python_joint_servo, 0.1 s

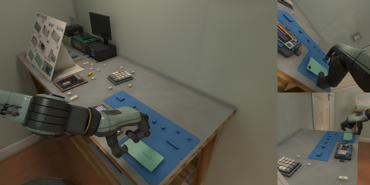R joints 78 -2 98 44 -61 -77, 317 -446 45, 18 -33 -92, 93 -24 27, 33, tips 21 20 133, 21 93 135, 8 53 89, -13 48 80. Torso joints 731. Camera 40 -660 461, 67 48 -56, 58 -82 -2
arm.servo_j([1.365, -0.039, 1.702, 0.772, -1.057, -1.352])
arm.gripper.move(0.033)
arm.move_thumb(0.021, 0.020, 0.133)
arm.move_index(0.021, 0.093, 0.135)
arm.move_middle(0.008, 0.053, 0.089)
arm.move_ring(-0.013, 0.048, 0.080)
torso.move(0.731)

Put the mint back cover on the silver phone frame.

arm.servo_j([1.376, -0.020, 1.676, 0.793, -1.086, -1.424])
arm.gripper.move(0.034)
arm.move_index(0.021, 0.092, 0.135)
arm.move_ring(-0.013, 0.048, 0.079)
